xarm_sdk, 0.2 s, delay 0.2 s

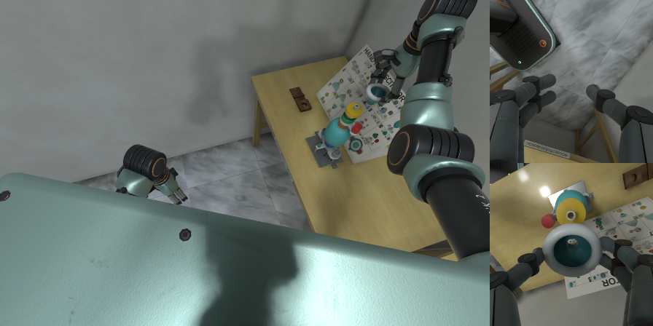R 656 -300 1100, 0 0 -100, 99 15 0, 62, tips 0 -39 145, 12 40 147, -12 39 147. L 271 279 918, 0 0 -100, 62 79 0, 36, tips 0 27 145, 12 -27 147, -12 -26 146. Base. Camera 113 12 1605, 41 8 -91, 20 -98 0
right.set_servo_cartesian([655.8, -299.6, 1100.1, -179.8, -0.2, 98.6])
right.set_gripper_position(417)
right.move_thumb(0.0, -39.3, 145.2)
right.move_index(11.5, 40.0, 146.5)
right.move_middle(-11.5, 39.5, 146.8)
left.set_servo_cartesian([270.6, 279.0, 918.4, -179.9, -0.1, 141.9])
left.set_gripper_position(245)
left.move_thumb(0.0, 26.9, 145.0)
left.move_index(11.5, -26.6, 146.6)
left.move_middle(-11.5, -26.3, 146.4)
base.move(0.0, 0.0, 0.0)

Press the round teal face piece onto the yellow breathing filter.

right.set_servo_cartesian([650.7, -266.3, 1086.4, -179.8, -0.2, 99.1])
right.set_gripper_position(318)
right.move_thumb(0.0, -7.8, 136.5)
right.move_index(11.5, 13.1, 140.6)
right.move_middle(-11.5, 12.6, 140.9)
left.set_servo_cartesian([270.7, 279.1, 918.3, -179.9, -0.1, 141.9])
left.move_thumb(0.0, 26.8, 145.0)
left.move_index(11.5, -26.7, 146.6)
left.move_middle(-11.5, -26.4, 146.3)
base.move(0.0, -0.2, 0.0)
